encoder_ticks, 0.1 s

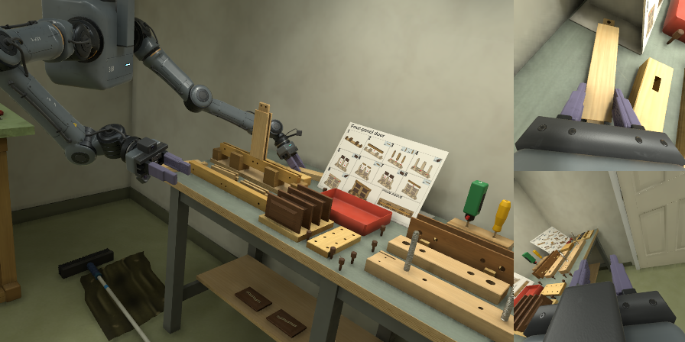R joints 8 94 -66 126 68 -41 75, 452 -521 1078, 92 -38 -12, -40 -89 -24, 38. L joints 46 3 47 35 -16 -49 129, 747 368 826, 66 -26 -71, -36 -93 1, 46. Torso joints 545. Base. Camera 700 -1449 1452, -7 94 -34, 99 12 12
2139,3115,1301,3485,2821,1580,2897,38,2566,2082,2581,2450,1869,1489,3517,46,545,0,0,2048

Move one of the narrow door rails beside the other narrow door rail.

2140,3115,1302,3484,2821,1579,2897,38,2563,2075,2581,2473,1868,1474,3522,36,545,0,0,2048
